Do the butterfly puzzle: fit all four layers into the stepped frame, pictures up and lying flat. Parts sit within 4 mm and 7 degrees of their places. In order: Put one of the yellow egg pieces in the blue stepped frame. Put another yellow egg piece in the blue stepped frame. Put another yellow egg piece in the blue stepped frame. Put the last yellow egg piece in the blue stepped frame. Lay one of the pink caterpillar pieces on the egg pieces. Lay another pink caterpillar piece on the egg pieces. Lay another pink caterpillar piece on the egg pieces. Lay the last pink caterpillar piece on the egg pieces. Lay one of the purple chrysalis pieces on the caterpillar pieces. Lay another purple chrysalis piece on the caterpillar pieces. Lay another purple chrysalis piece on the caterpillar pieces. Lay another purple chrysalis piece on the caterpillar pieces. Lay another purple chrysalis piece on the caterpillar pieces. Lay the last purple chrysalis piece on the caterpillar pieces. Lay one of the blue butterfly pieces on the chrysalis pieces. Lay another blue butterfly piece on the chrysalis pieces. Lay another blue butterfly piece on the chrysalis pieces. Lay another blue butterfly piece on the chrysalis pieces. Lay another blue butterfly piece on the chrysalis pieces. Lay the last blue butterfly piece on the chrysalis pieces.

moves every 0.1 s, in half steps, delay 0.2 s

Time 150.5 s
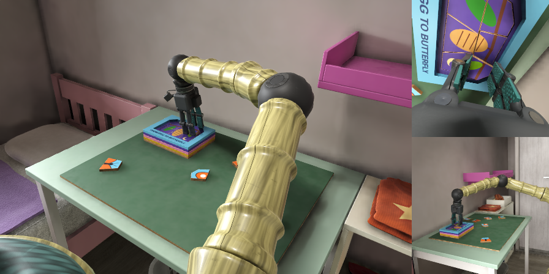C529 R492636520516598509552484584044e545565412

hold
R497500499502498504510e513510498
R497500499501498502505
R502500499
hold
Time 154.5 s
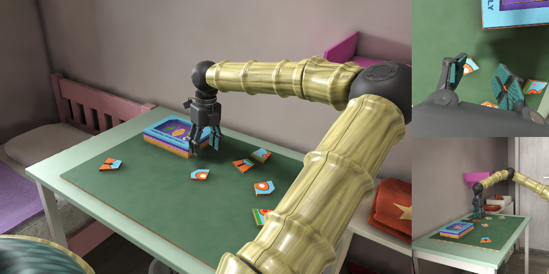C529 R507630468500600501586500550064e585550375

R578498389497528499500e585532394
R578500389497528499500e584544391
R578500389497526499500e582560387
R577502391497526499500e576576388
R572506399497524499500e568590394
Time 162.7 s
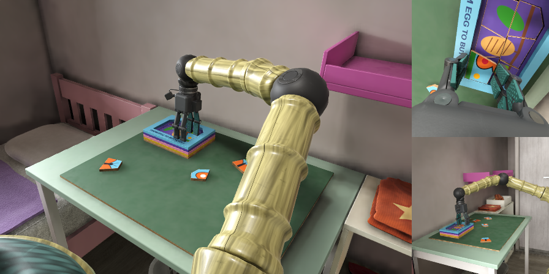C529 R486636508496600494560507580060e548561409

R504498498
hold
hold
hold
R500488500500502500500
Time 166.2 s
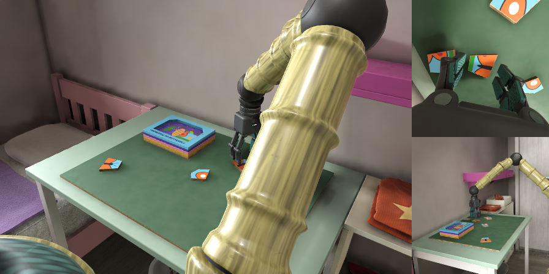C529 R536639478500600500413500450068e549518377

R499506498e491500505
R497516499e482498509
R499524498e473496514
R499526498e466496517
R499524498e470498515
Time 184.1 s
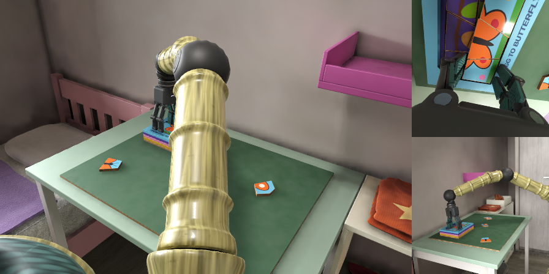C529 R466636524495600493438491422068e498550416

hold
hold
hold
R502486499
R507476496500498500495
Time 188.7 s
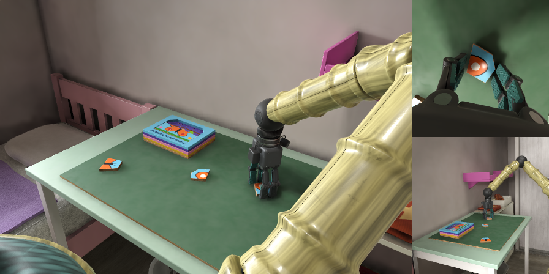C529 R545646446500600500530500405063e580523352

R500498500500500500496
hold
hold
hold
R497490499
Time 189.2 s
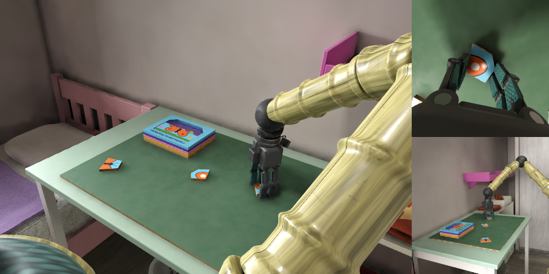C529 R545646446500600500530500405054e580523351

R496476502500498500500
R488452513500494500500
R479436529501490497500e485488501
R460446554501482497500e472494530
R444466575501474497500e459502561
R433482594500468496500e449508582
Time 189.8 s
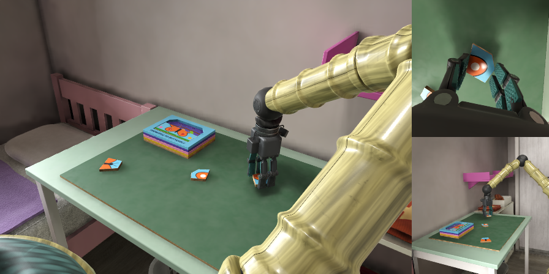C529 R543637449501600501534500406054e578521350

R427488600502466495500e444516589
R425492600503464496500e440520586
R425492600503464496500e438524585
R426492602502464495500e434528583
R423492601502464495500e430532583
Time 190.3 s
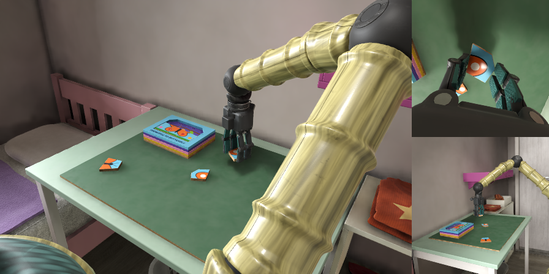C529 R524631476505600501562498422054e560525376

R423492601502464495500e428536579
R427492600502464495500e426538575
R431494598502466495500e425540569
R436494591503470496500e427542564
R451496567503476496500e443536547
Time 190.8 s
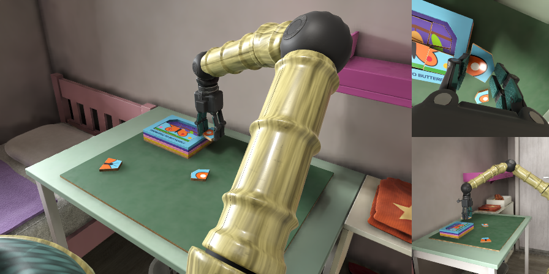C529 R506629500509600503583494444054e544533394

R468500543503484496500
R487506522
R496510509502498499500
hold
R500502500
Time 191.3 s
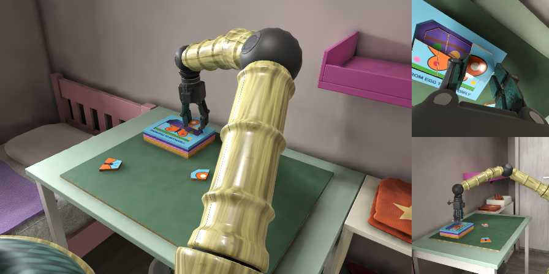C529 R494629517511599505591492460054e530542406

hold
R502500499
hold
hold
hold
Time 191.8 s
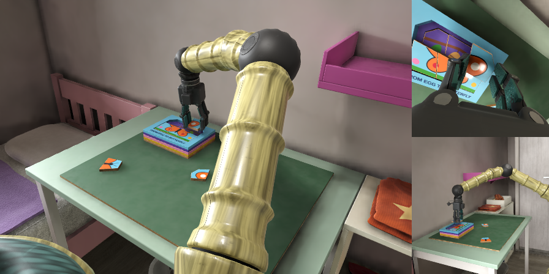C529 R494630517511599506592492461054e530542406

R500504500500500504500
R500512500501500506500
R502518499500500504500
R499518498
R497512499501500502500
R497506499
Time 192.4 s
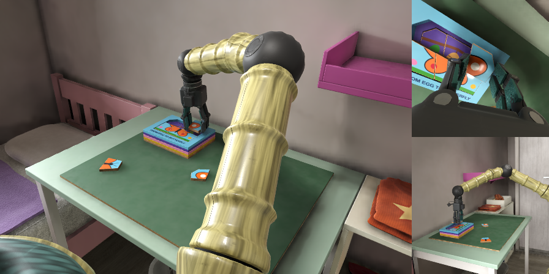C529 R495633517508600506592495461054e532544406

R499502498
hold
R497500495
R498498492
R500500496497498504500
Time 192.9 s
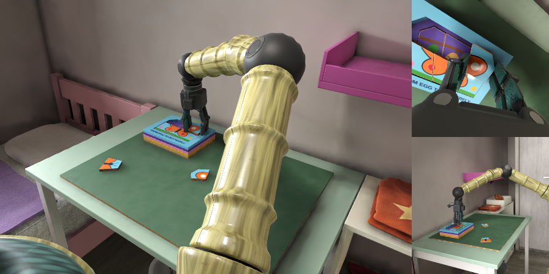C529 R495634516507600506592496461054e533544406

R502502499493498508500
R503504501491500509500
R503504501493500508500
R502502499496500504500
R502500499496500502510
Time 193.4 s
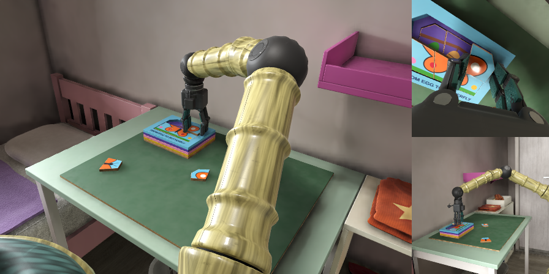C529 R494635516502600502592499461054e535547407

R502500499498500501505
hold
hold
hold
R496500500
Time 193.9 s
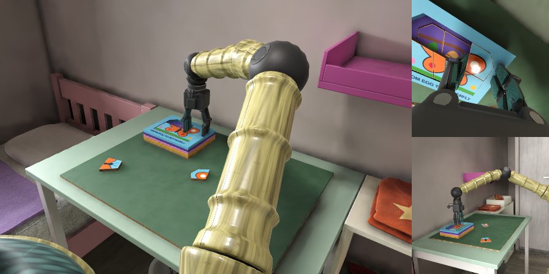C529 R495635516500600500592500461059e536548407

hold
hold
hold
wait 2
R497488499
R493478495500498500505e504494496
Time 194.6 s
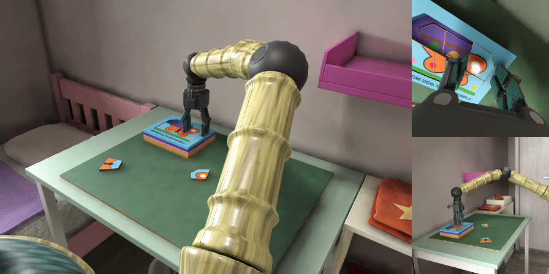C529 R495635516500600500592500461059e535548407

R478478484
R460486473500496500500
R430494459500494500500
R405498445500492500500e477468489
R394498437500490500500e472468489
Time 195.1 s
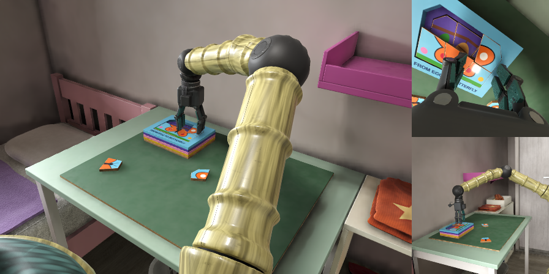C529 R488631512500600500593500463064e535545406

R392498433500490500500e466470490
R390498432500490500500e460470491
R391498434500490500500e457474495
R389500435498490501500e453476497
R392500436498490501500e449478497
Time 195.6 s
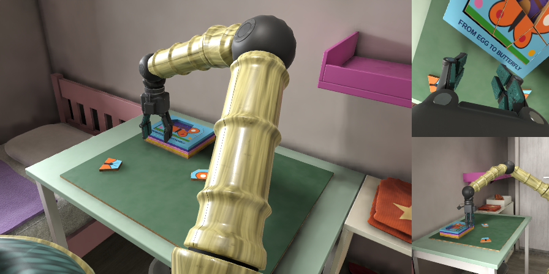C529 R456631493500600501596500472064e524534402

R394502437498490501500e449482497
R400506440498490501500e450488498
R424520456500492500500e457496504
R449534470501494502500
R474534484
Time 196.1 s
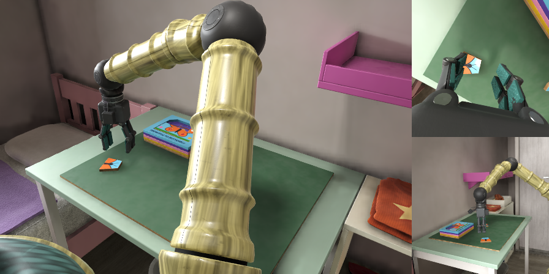C529 R430633478501600500598499481064e510530402

R493524495
R499510498498500501500
hold
hold
R500500500
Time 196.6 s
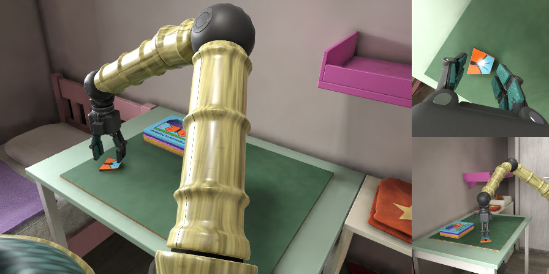C529 R426639475500600500598500482064e508531403

R503500501
hold
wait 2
R500506500
R503514501500502500500
R503522501
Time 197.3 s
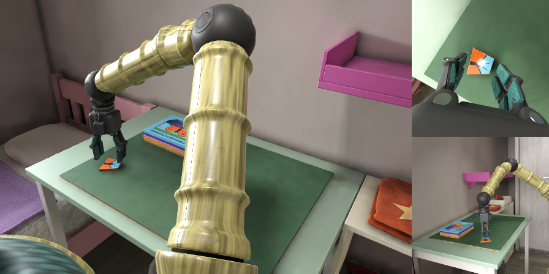C529 R426639476500600500598500482064e508531404

R503526501
R500524500
R500518500
R500512500
R500506500e502506504
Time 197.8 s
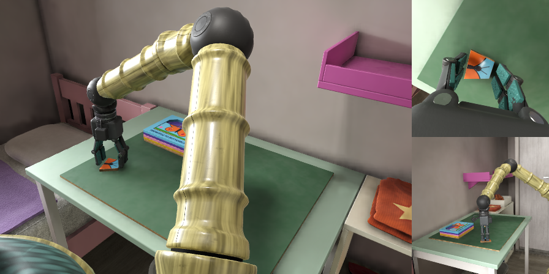C529 R427645476500600500598500482064e507533405

R500502500e503504501
Re500502500
R500500500502500499488
hold
hold
